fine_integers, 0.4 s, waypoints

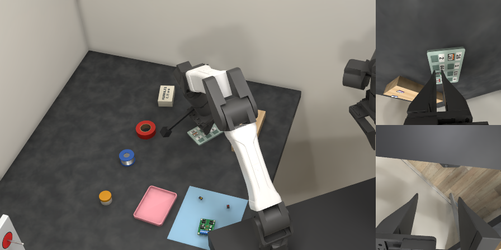R 224 -94 910, -10 -5 -99, 0 100 -5, 75. L 523 313 811, 14 -37 -92, 96 29 3, 11. Camera -657 665 2192, 65 -17 -74, -32 -95 -7
22429,-9422,90996,38,-30417,731,7500,52325,31254,81077,16612,22346,-3017,1057

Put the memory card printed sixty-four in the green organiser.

22421,-9388,90984,39,-30414,735,7500,52144,31240,80549,16632,22427,-3134,970
